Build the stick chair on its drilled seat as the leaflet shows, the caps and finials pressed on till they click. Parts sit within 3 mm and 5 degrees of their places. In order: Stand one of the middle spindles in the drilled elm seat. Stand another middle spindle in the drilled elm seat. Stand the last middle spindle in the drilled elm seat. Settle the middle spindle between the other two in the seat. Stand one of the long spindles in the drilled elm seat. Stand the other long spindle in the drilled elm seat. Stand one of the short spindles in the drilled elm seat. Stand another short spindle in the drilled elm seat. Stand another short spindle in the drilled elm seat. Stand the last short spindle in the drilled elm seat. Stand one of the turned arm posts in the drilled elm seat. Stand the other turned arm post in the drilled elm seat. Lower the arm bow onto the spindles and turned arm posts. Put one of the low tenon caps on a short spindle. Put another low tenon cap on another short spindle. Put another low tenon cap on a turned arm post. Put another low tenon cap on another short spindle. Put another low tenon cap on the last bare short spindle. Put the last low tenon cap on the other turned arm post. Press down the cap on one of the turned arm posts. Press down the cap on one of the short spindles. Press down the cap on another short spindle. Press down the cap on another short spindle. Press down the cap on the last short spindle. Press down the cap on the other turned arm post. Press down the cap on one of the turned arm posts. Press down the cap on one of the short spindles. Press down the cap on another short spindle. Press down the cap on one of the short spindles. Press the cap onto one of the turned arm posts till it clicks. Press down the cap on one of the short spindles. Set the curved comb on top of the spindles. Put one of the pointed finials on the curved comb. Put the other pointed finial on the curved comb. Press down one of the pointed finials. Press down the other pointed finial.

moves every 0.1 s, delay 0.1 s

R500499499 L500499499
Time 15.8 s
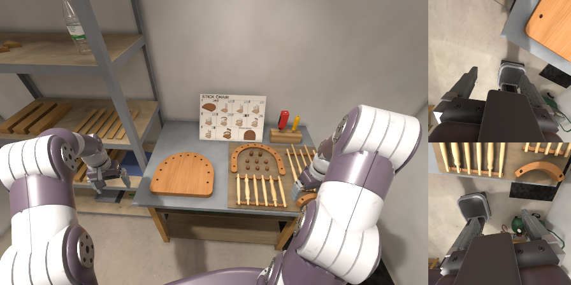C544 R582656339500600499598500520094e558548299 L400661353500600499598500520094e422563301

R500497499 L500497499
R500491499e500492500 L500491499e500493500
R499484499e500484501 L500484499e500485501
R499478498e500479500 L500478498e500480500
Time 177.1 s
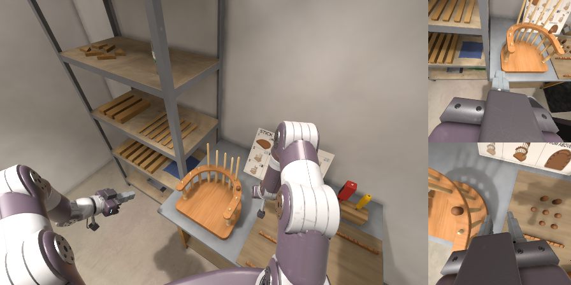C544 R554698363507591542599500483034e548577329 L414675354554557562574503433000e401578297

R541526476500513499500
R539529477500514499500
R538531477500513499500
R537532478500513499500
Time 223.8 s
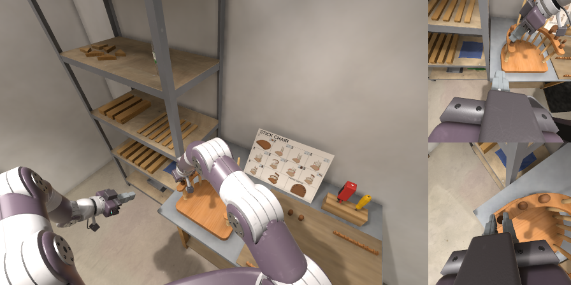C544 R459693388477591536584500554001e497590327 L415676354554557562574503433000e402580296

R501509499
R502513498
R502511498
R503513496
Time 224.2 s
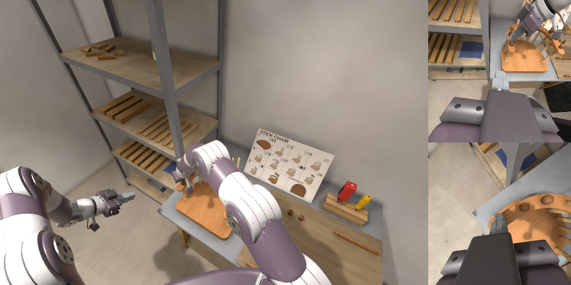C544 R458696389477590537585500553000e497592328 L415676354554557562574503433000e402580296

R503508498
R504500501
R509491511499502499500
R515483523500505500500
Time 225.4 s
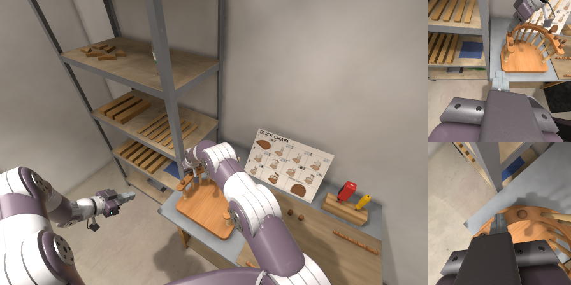C544 R467696404481590539589500545000e502599334 L415676354554557562574503433000e402580297

R504497501499503500500
R506487504499506500500
R509484508500511501500
R514488508501516501500
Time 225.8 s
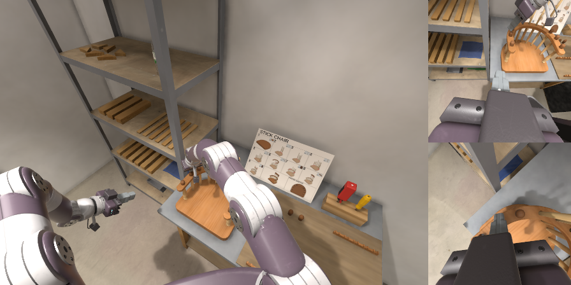C544 R469694403483591538591500541000e503597333 L415676354554557562574503433000e402580296

R516493509501518500500
R516497510500519500500
R516501511500519500500
R515504510500517500500
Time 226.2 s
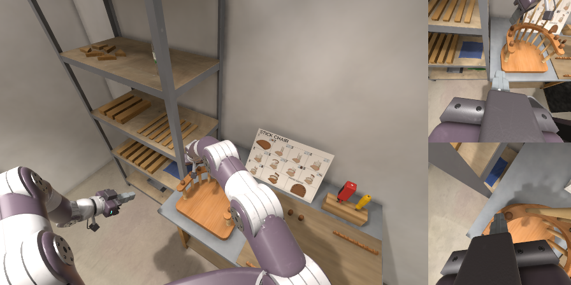C544 R475691408493590542599501515000e503597334 L415676354554557562574503433000e402579296

R511509506500512500500
R508514502500507499500
R504515499
R502513498500501500500
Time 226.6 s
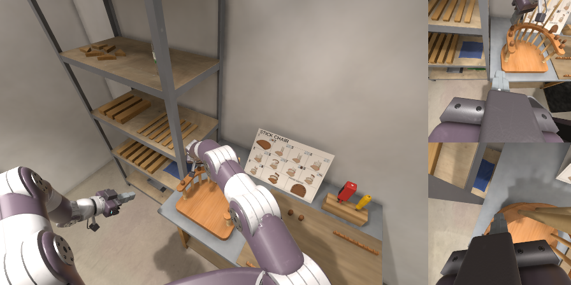C544 R480695411502591542600500496000e504604335 L415676354554557562574503433000e402579296

R503512496
hold
R503502497499499500500
R504493495498498501500
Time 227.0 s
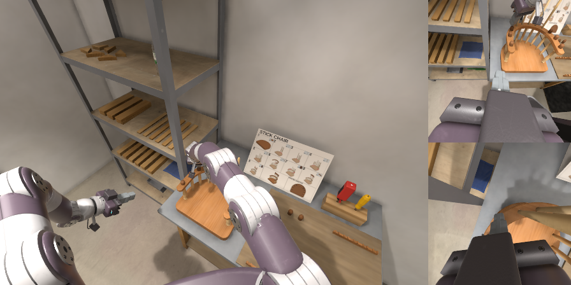C544 R479696413502590543600501495000e503606336 L414676355554557562574503433000e401580297

R509490485497494505500
R514490474497491508500
R512492479498494506500
hold
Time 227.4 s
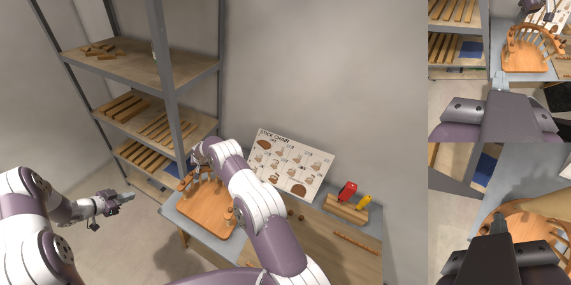C544 R483694405492591540600507503000e508594333 L415676354554557562574503433000e402579295

R501499498
hold
hold
R515499481500497501500
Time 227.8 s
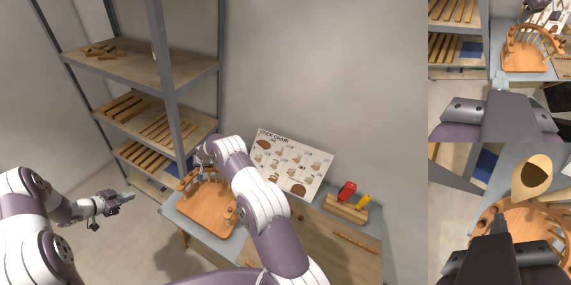C544 R484693404490592539600509504000e509593334 L415676354554557562574503433000e402580296

R529498464500494501500
R538497460501494500500
R543498463502496498500
R547499469501499496500
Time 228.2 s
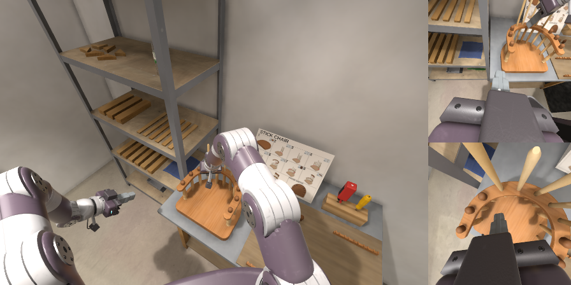C544 R492692394487591539599510510000e514583331 L415676354554557562574503433000e402579296

R550500475501500496500
R554500482501502496500
R555500488501503496500
R545504494501503496500
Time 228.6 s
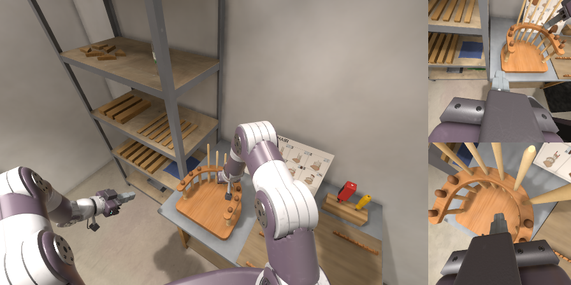C544 R515692381492591541599504511000e525576329 L415676354554557562574503433000e402580296

R532509498501503497500
R517513499500502498500
R506514498
R501512496
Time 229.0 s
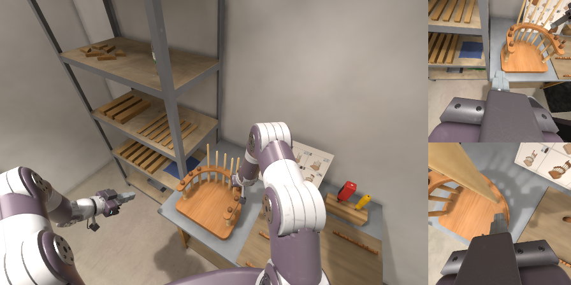C544 R528696379496590543600500508000e532578331 L414676354554557562574503433000e401580296

R501513495
R502507497
R501499497
R498494489499499500500
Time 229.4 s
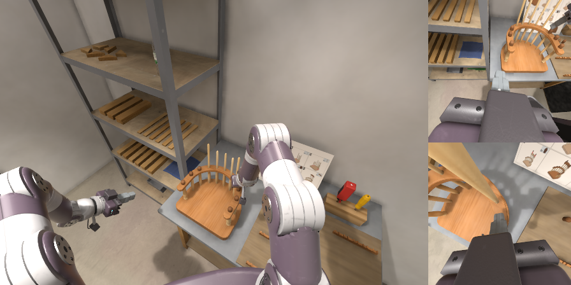C544 R529696380497590543600500507000e533579332 L415676355554557562574503433000e402580298

R494490477500497500500
R492494469500497500500
R493502470500497500500
R496510481
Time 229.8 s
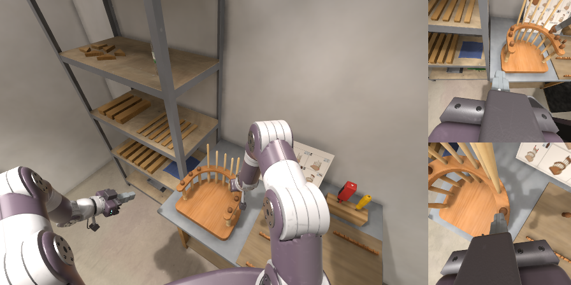C544 R526694370496591542599500510000e530574327 L414676354554557562574503433000e401579296

R499514493
R500512499
R501512497
R502506497
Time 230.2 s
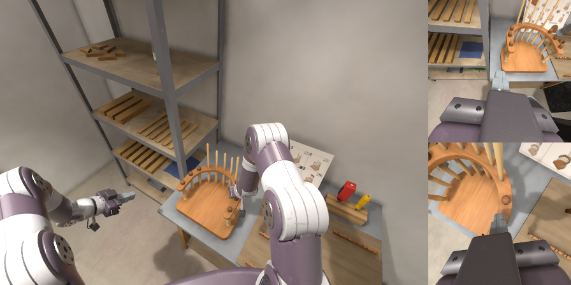C544 R525696367495590543599500512000e529576329 L414676355554557562574503433000e401580297

R501498496498499500500
R494489489499497500500
R486483478500495500500
R481491468500493500500
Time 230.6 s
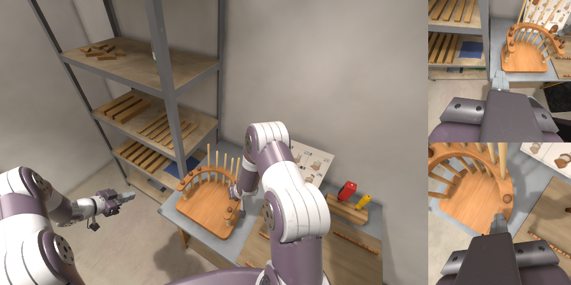C544 R523694363494591542599500514000e528574326 L414676354554558562574503433000e401580296

R481504468500493501500
R488513480500495501500
R496516493
R501514498
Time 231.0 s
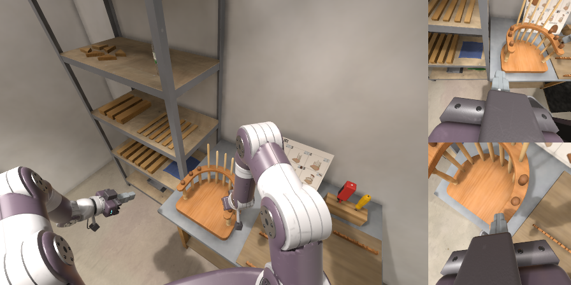C544 R516695353491591541597500523000e523574324 L415676355554557562574503433000e402580297

R502513496
R502510497
R502505498
R502497501
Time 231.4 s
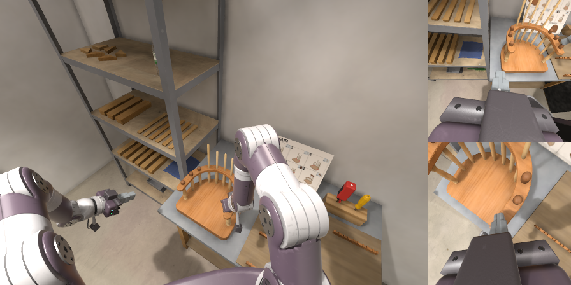C544 R516696353490590542597500523000e523575326 L415676355554557562574503433000e402580298

R501489502
R501489501
R501494498
hold
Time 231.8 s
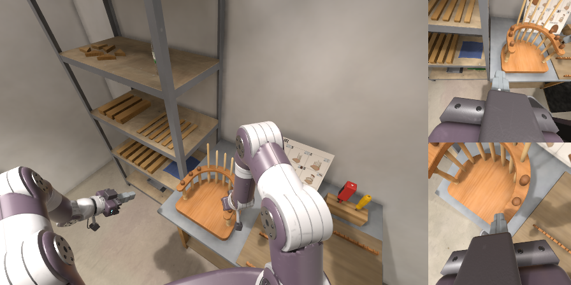C544 R516693352490591541597500523000e523572322 L414676354554557562574503433000e401579296

hold
hold
hold
R500500500
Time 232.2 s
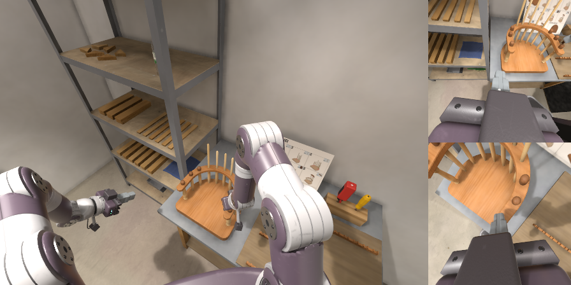C544 R516693352490591541597500523000e523572323 L414676354554557562574503433000e401580296

hold
hold
hold
hold
R493499504500498500534
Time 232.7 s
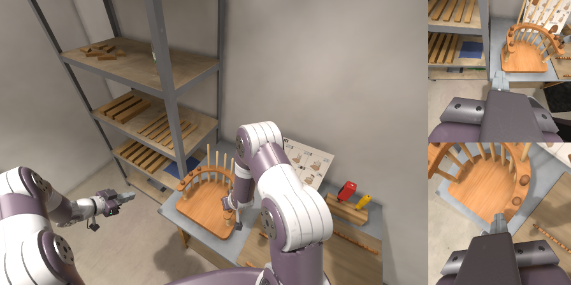C544 R516693352490591541597500523000e523572323 L414676354554557562574503433000e401580296

R484499509500496500500
R473499515500494500500
R462498522500492500500
R458498524500491500500
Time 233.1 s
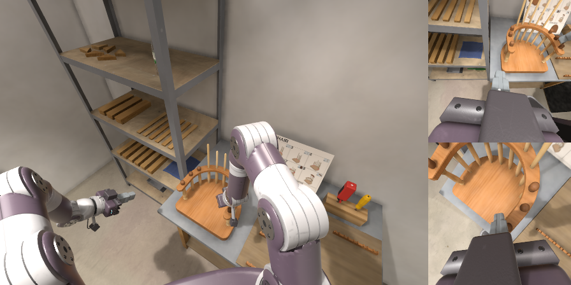C544 R508693357488591540596500529000e519572323 L414676354554557562574503433000e401580296

R457497525500491500500
R456497525500492501500
R456498525501493501500
R457498526501493501500
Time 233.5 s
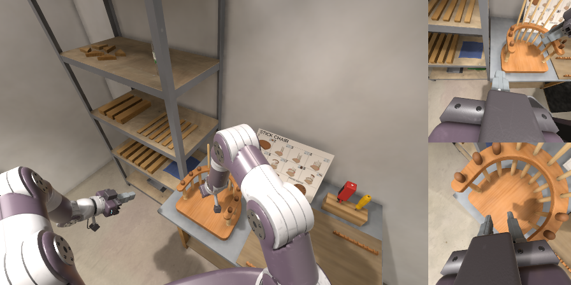C544 R489693368483591538591500541034e510575323 L415676354554557562574503433000e402580296

R457498525500493501500
R457498525500494500500
R458500524501495501500
R466507518501496501500
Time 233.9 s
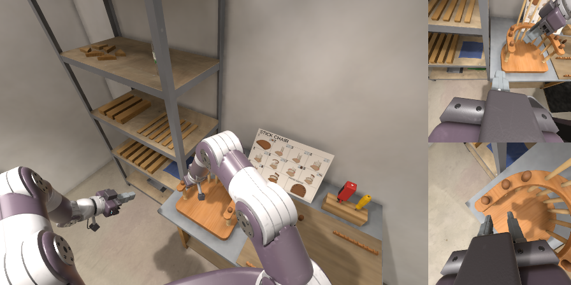C544 R470693381480591536587500550034e502583325 L415676354554557562574503433000e402579296

R477514512
R488516506501499501500
R498513502
R502507499
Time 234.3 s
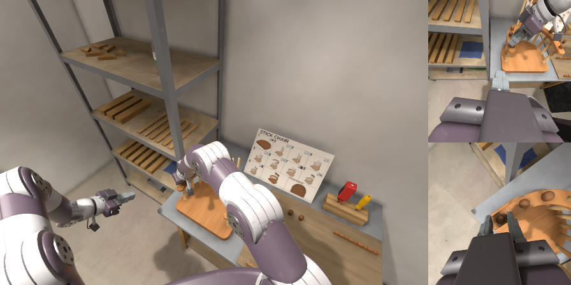C544 R459698387478591535585500553034e497593327 L415676354554557562574503433000e402579296

R502502499
hold
hold
hold
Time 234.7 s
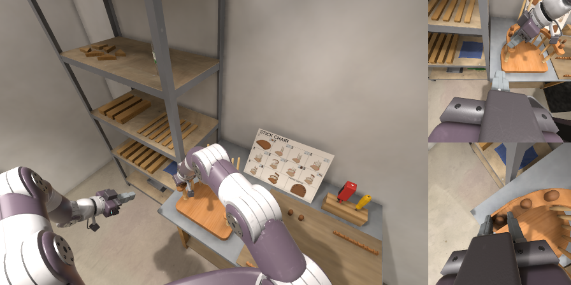C544 R459700387478591536585500553034e497595328 L415676354554557562574503433000e402579296

hold
R501498499
hold
hold
R502499499
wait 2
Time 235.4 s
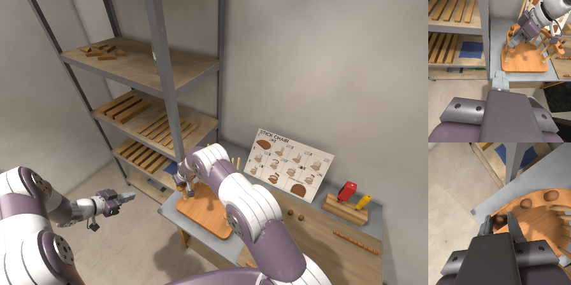C544 R459700387478591536585500553034e497595328 L415676354554557562574503433000e402579296

R501499499500500500466
hold
hold
hold
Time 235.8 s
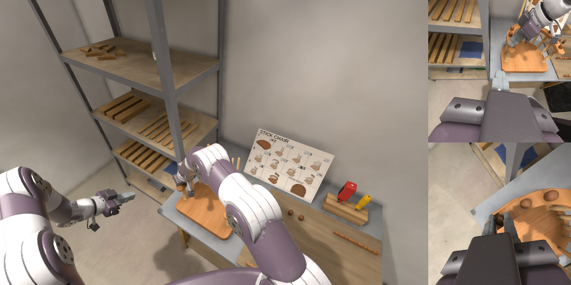C544 R459700387478591536585500553021e497595328 L415676354554557562574503433000e402580296

R501498499
R501497499
R501495499
R501495499
R501496499
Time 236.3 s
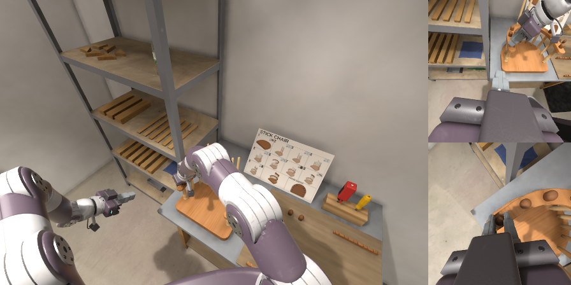C544 R459699387478591536585500553021e497594327 L415676354554557562574503433000e402580296

hold
hold
hold
R501500499
R501502499
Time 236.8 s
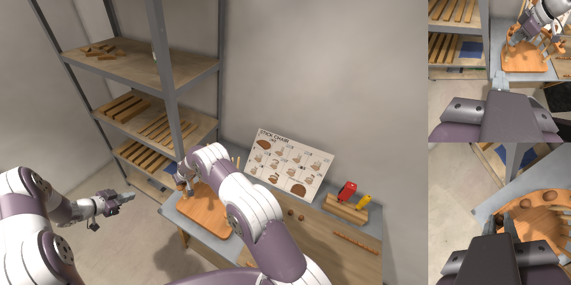C544 R459699387478591536585500553021e497594327 L415676354554557562574503433000e402579296

R501503499
R501502499
R502501499
hold
